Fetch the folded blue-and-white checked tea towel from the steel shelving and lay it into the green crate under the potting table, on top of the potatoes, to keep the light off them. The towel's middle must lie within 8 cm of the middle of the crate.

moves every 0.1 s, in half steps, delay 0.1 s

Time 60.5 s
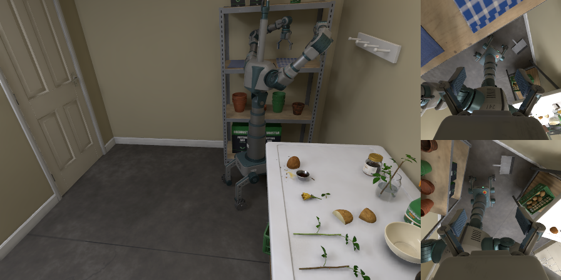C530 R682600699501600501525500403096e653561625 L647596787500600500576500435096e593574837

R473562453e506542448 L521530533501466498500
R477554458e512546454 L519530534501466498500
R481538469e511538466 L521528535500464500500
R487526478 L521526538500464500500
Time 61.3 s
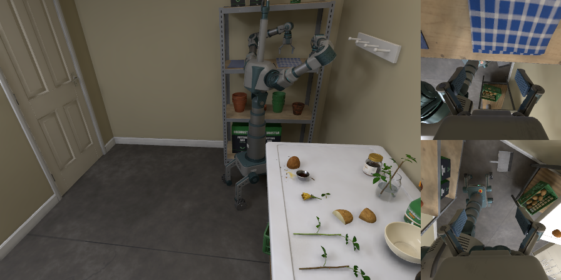C530 R675619686500600500525500403096e655575609 L658609806500600500599500489096e591581843

L516510549503464500500
L516508546501466498500
L514510548501466498500
L514512548501464498500
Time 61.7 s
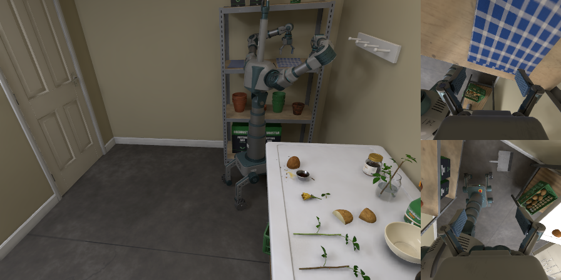C530 R675619686500600500525500403096e655575609 L662611817500600500599500516096e591583844

L516510549503464500500
L517510547503466500500
L516510546500466500500e506500499
L516510546500464500500
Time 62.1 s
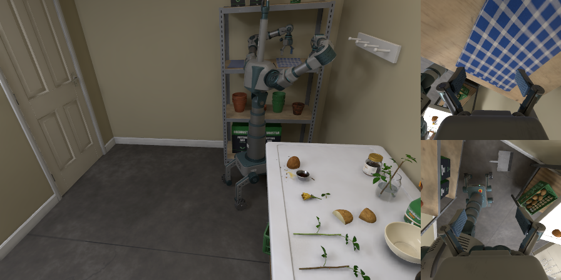C530 R675619686500600500525500403096e655575609 L666615828500600500591500542096e591585845

L516510546503464500500
L516510546503464500500
L516510546501466498500
L517510547501466498500
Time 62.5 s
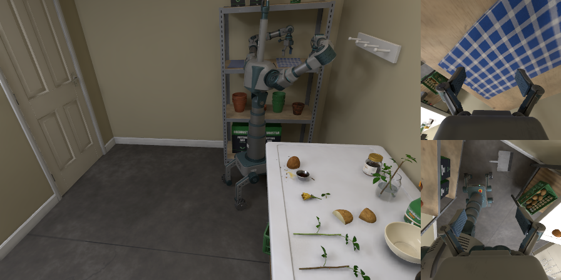C530 R675619686500600500525500403096e655575609 L670617839500600500575500566096e593586845

L514510548503464500500
L516510546503464500500
L516510546501466498500
L516510546501466498500
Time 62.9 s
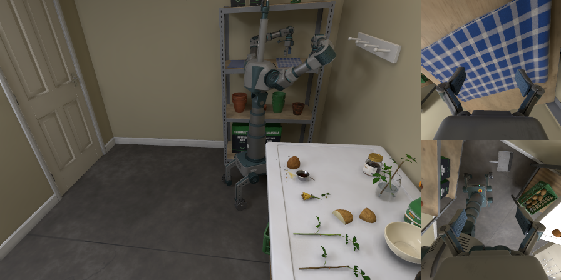C530 R675619686500600500525500403096e655575609 L674621850500600500555500584096e596587845

L517508547503464500500
L516510546503464500500e531498488
L514508542501468498500
L513506537501472498500
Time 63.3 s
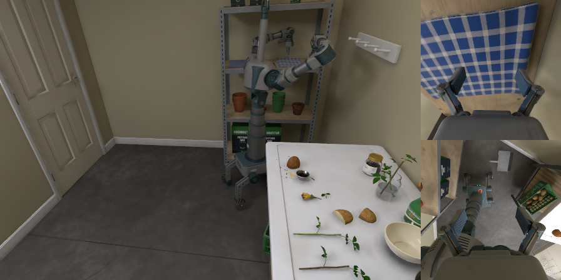C530 R675619686500600500525500403096e655575609 L678624862500600500530500595096e601588843

L510504527503478500500
L505502516503486500500
R498498496 L501498506
L498496499500498500500
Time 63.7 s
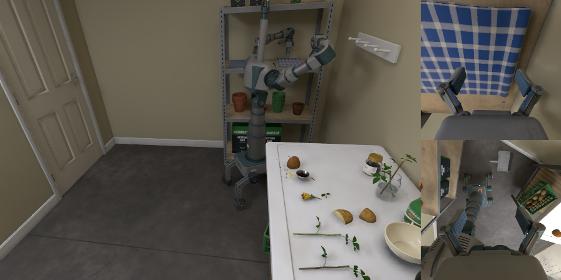C530 R675619686500600500525500403096e655575609 L680625867500600500516500599096e605588842

hold
hold
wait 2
R498496496 L498494496
R496496495 L496492495
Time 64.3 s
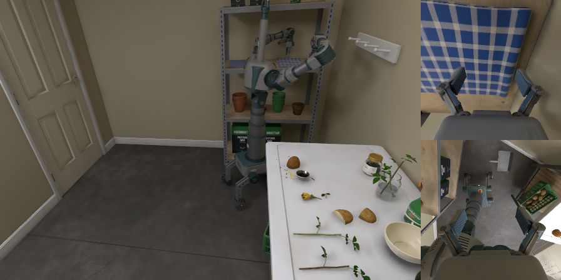C530 R675619686500600500525500403096e655575609 L680625867500600500516500599096e606589842

hold
hold
hold
L498502496
L502514494
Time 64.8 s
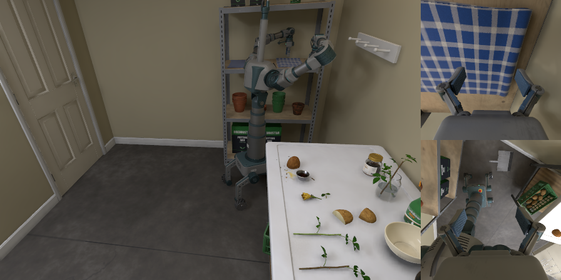C530 R674619686500600500525500403096e655575609 L680624867500600500516500599096e606588842

L504528491
L507536490
L507538490
L506532489
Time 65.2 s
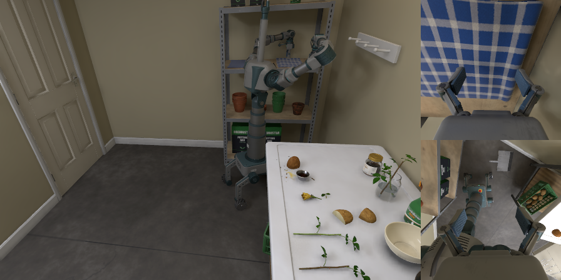C530 R674619685500600500525500403096e655575609 L682631866500600500516500599096e606591843

L503522492
L501512496
hold
L500506497
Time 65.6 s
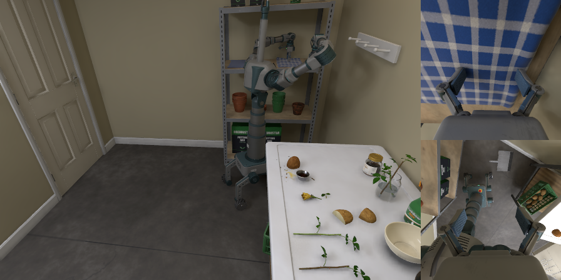C530 R674619685500600500525500403096e655575609 L683636865500600501516499599096e606592844

hold
hold
L497504498
hold
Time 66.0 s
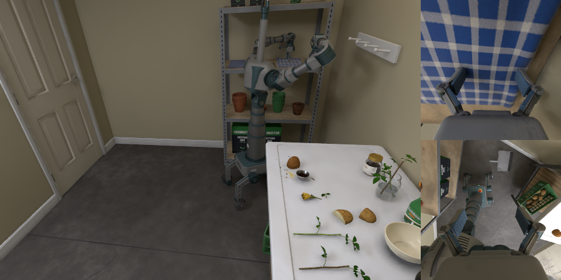C530 R674619685500600500525500403096e655575609 L683636865500600501516499599096e606592844

L500504497
hold
L497504498497500500492
hold
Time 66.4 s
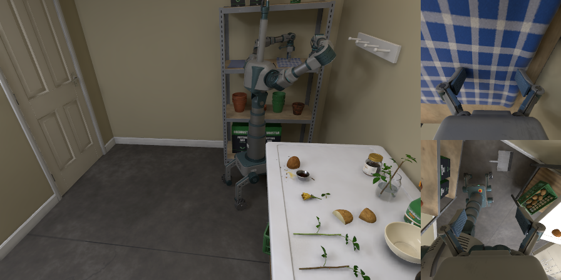C530 R674619685500600500525500403096e655575609 L683635865500600501516499599096e606592844

L498504499
hold
L498508499497502500490
L498506499
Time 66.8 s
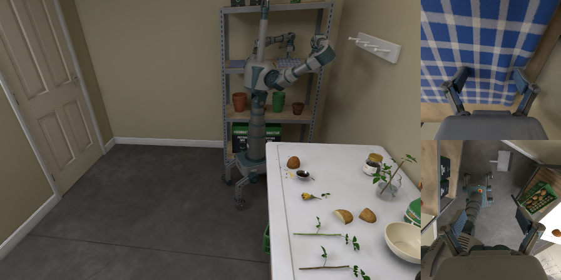C530 R674619685500600500525500403096e655575609 L683635865501600501516499599090e606592844

L497508500
hold
L497508500498500503491
L497506500
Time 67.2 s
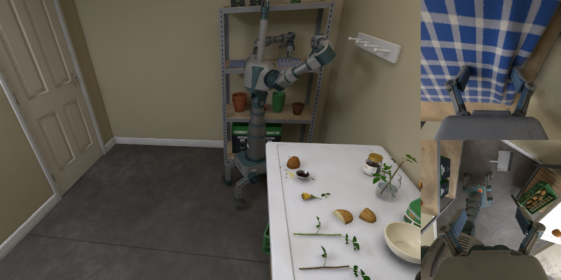C530 R674619685500600500525500403096e655575609 L683634865501600501516498599082e605592844

hold
L497508500
L497508500497500500490
L497506500
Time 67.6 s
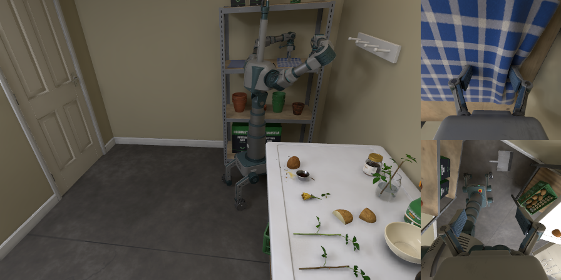C530 R674619685500600500525500403096e655575609 L683633865500600502516498599075e606592843

hold
L497508500
L497508500496500502492
L497506500
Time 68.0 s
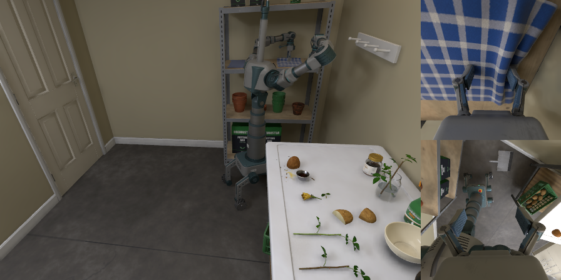C530 R674619685500600500525500403096e655575609 L683633865501600502516498599066e606592843

L496508499
L496508499
L496506499499500502490
L496506499499500502490
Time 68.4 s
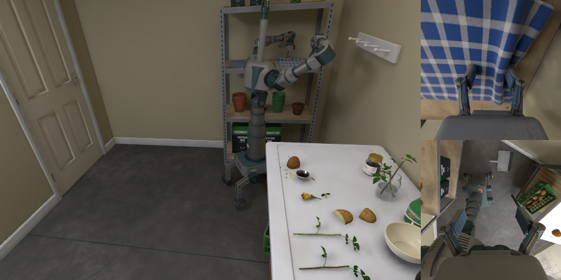C530 R674619685500600500525500403096e655575609 L683633865501600501516499599060e606591843

hold
L498506499
L497506498496500502493
L496506499
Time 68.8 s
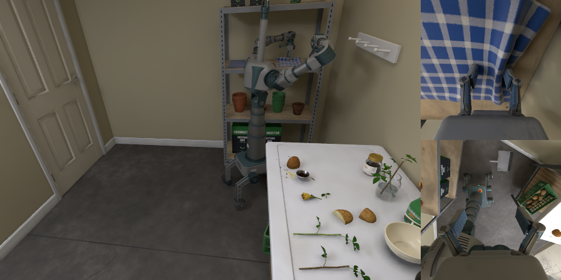C530 R674619685500600500525500403096e655575609 L683632865501600502516498599051e606591843

hold
hold
L496506499499500502491
hold
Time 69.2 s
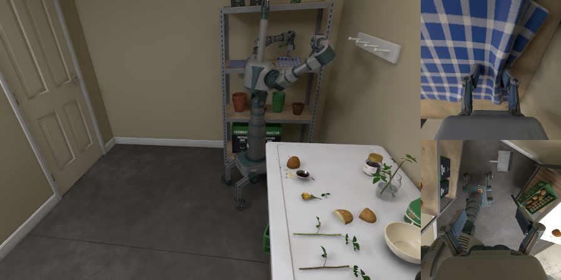C530 R674619685500600500525500403096e655575609 L683632865501600501516499599045e606591843

L497506498
hold
L497506498496500502492
hold
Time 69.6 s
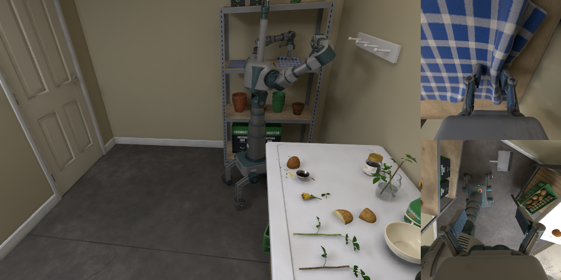C530 R674619685500600500525500403096e655575609 L683632865501600501516498599035e606591843

L498506499
hold
L497504498499500502492
hold
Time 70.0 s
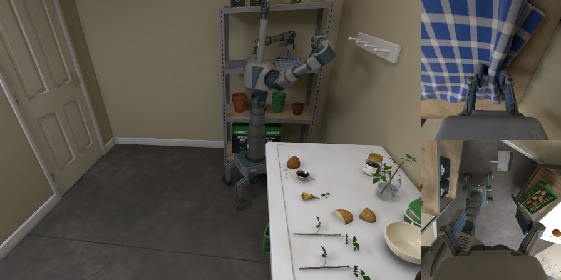C530 R674619685500600500525500403096e655575609 L683632865501600501516499599027e606591843

hold
hold
L497506498497500500492
hold
L498504499
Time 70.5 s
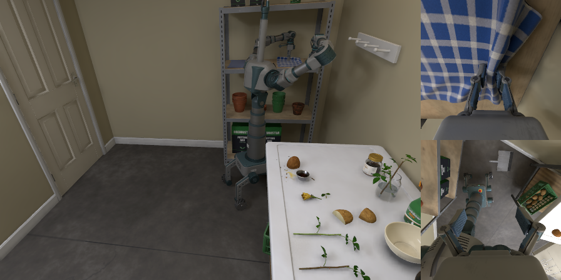C530 R674619685500600500525500403096e655575609 L683632865501600501516499599015e606591843

hold
L498504496499500502494
hold
L498504499500500500500
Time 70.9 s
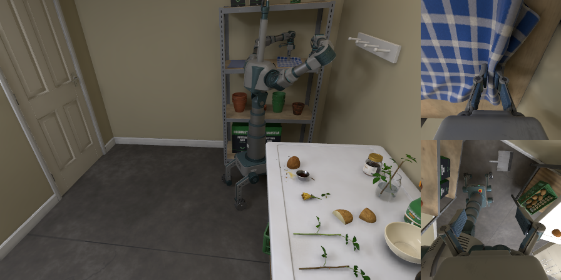C530 R674619685500600500525500403096e655575609 L683632865500600500516500599009e606591843

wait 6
L498506499
hold
L498504499
hold
hold
hold
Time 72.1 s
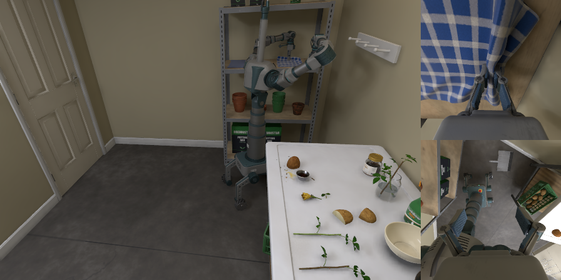C530 R674619685500600500525500403096e655575609 L683632865501600501516499599009e606591843

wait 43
L496480492
L495458484
L495430474500500500495
L491408461
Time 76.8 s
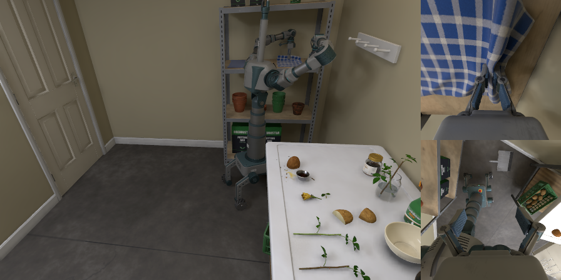C530 R675619686500600500525500403096e655575609 L682626863500600500516500599007e606590842

L490412440508500499500
L487430420517500497500
L483450408524500498500e475458484
L484464404528500496500e477460481
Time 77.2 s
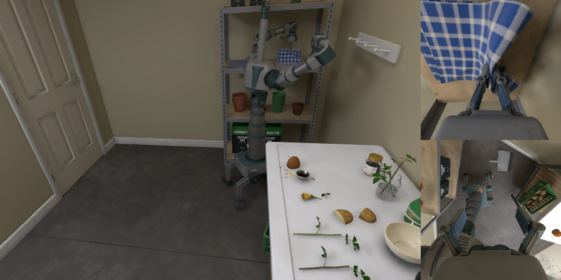C530 R674619686500600500525500403096e655575609 L681611852502600507516493598004e603582839

L483470398528500496500e485462477
L483472398528500496500e496462472
L486474398526502495500e503460465
L489476397524508495500e508458459
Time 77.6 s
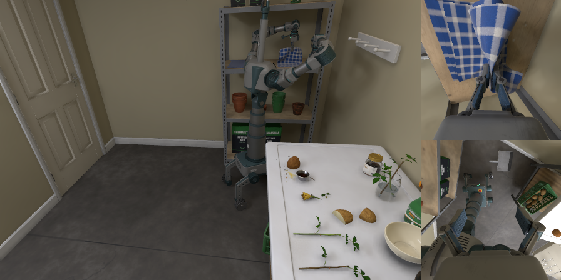C530 R674619685500600500525500403096e655575609 L677604828506595531515468594004e599573834

L499488404519518494500
L509502414515528493500
L514510423510532493500
L517510430508534493500
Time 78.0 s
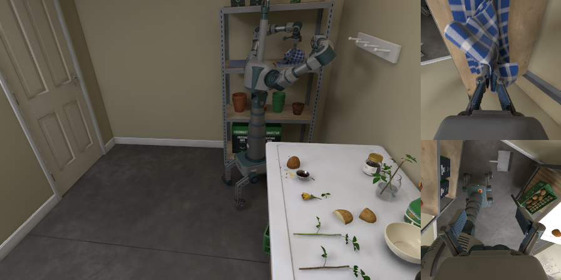C530 R674619685500600500525500403096e655575609 L677602810514589542525455586004e600566827

L518510431508536493500
L517512430508536493500e516492482
L517512430509536492500e515490479
L517510430509536492500e519492481
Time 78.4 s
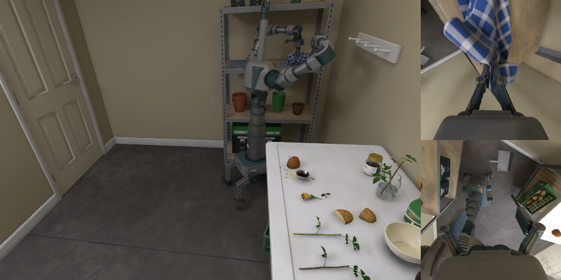C530 R674619685500600500525500403096e655575609 L681606792532585543545447572004e603564823

L517510430508536493500e521494481
L516510432508536493500
L516512432508534493500
L516510432508534493500
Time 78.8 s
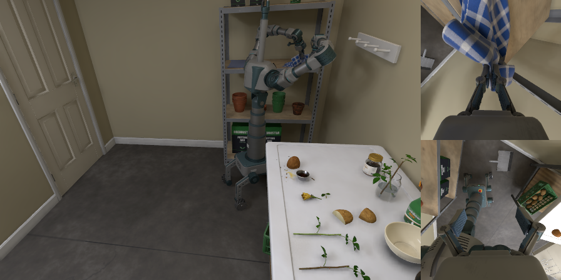C530 R674619685500600500525500403096e655575609 L685608779545580539558441556004e607562818

L514510438508532493500
L512508444505530494500
L508504459504522495500e512498487
L503502472502514497500
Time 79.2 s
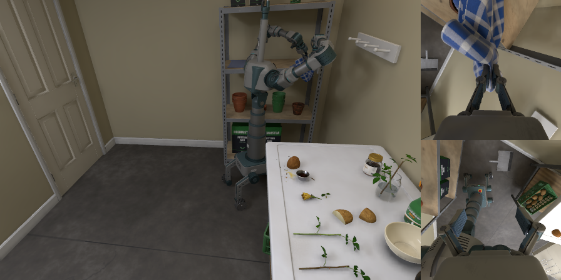C530 R675619685500600500525500403096e655575609 L689611763558576530567435535004e612561814

L500500487501508498500
hold
hold
hold
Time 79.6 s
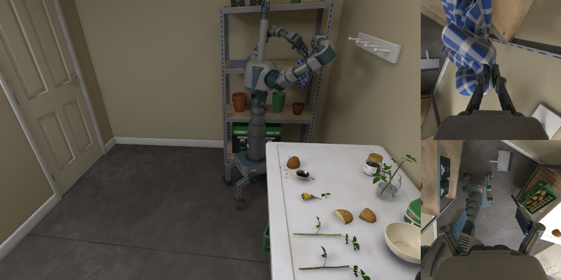C530 R675619685500600500525500403096e655575609 L689612760560575528568434531004e613561812

hold
L498496503501500498500
L496498505
L495498506
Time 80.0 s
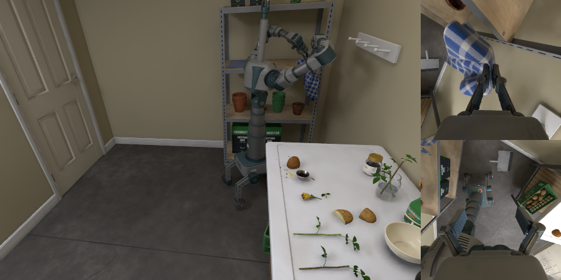C530 R675619685500600500525500403096e655575609 L689612761560575528568433531004e613561812

hold
hold
L497496500
hold
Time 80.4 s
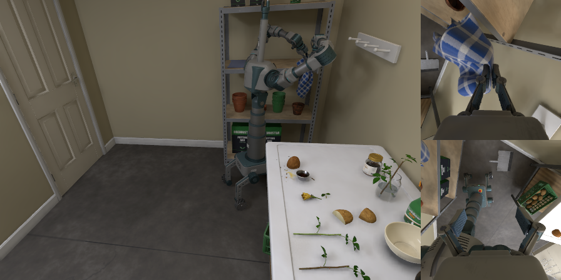C530 R675619685500600500525500403096e655575609 L689612761560575528568433531004e613561813

hold
hold
hold
hold
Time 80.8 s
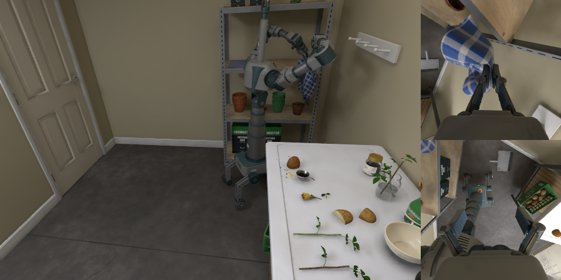C530 R675619685500600500525500403096e655575609 L689612761560575528568433531004e613561813

hold
hold
hold
hold
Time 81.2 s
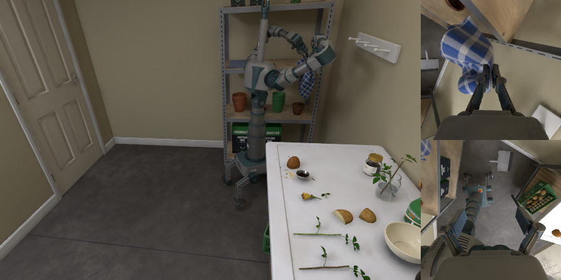C530 R675619685500600500525500403096e655575609 L689612761560575528568433531004e613561813

hold
hold
hold
hold
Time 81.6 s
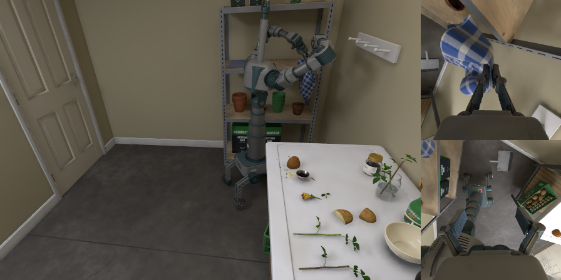C530 R675619685500600500525500403096e655575609 L689612761560575528568433531004e613561813

hold
hold
hold
hold
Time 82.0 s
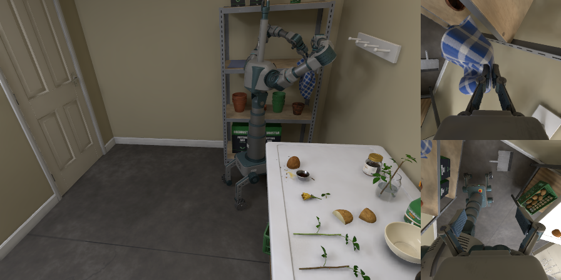C530 R675619685500600500525500403096e655575609 L689612761560575528568433531004e613561813

hold
hold
hold
hold
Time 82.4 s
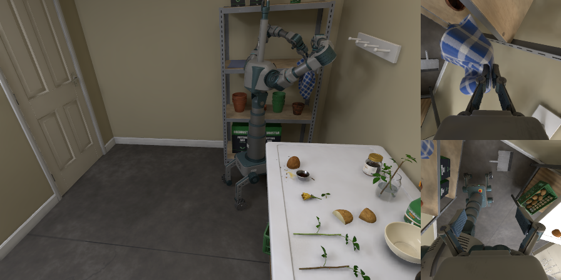C530 R675619685500600500525500403096e655575609 L689612761560575528568433531004e613561813

hold
hold
hold
hold
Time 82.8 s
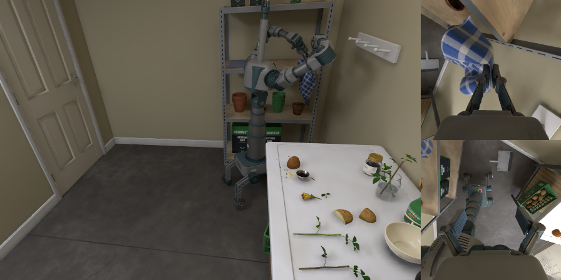C530 R675619685500600500525500403096e655575609 L689612761560575528568433531004e613561813

hold
hold
hold
hold
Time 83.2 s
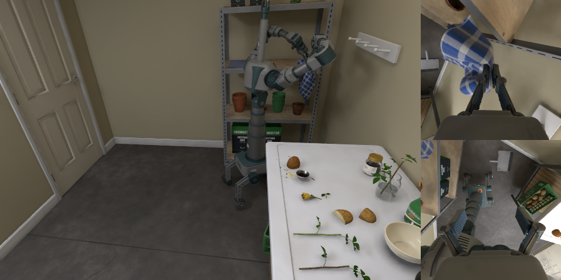C530 R675619685500600500525500403096e655575609 L689612761560575528568433531004e613561813

hold
hold
hold
hold
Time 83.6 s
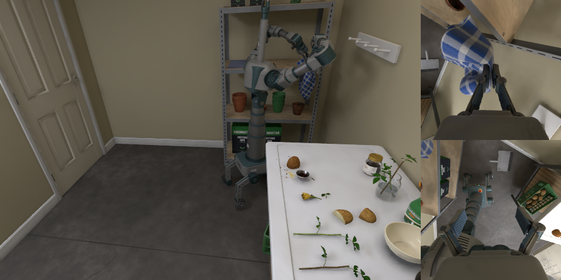C530 R675619685500600500525500403096e655575609 L689612761560575528568433531004e613561813

hold
hold
E499500
E489502
E471505
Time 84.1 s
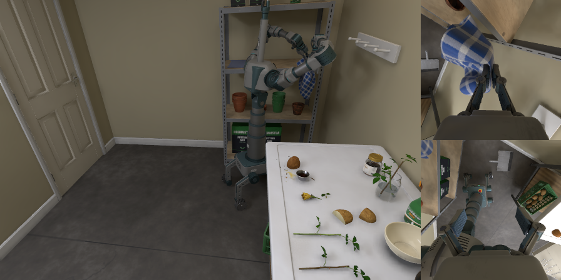C530 R675619685500600500525500403096e655575609 L689612761560575528568433531004e613561813

E447509
E422513
E397517
E375521
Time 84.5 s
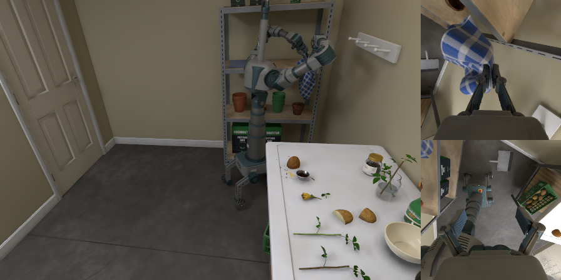C530 R675619685500600500525500403096e655575609 L689612761560575528568433531004e613561813

E356525
E342527
E332529
E327530
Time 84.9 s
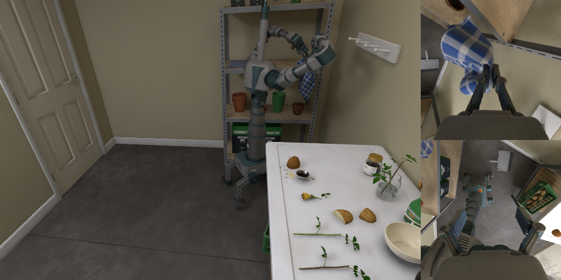C530 R675619685500600500525500403096e655575609 L689612761560575528568433531004e613561813

E325530
E328529
E336528
E349525
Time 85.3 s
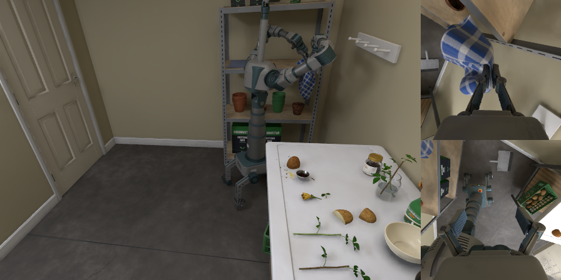C530 R675619685500600500525500403096e655575609 L689612761560575528568433531004e613561813

E366523
E387519
E411515
E437511
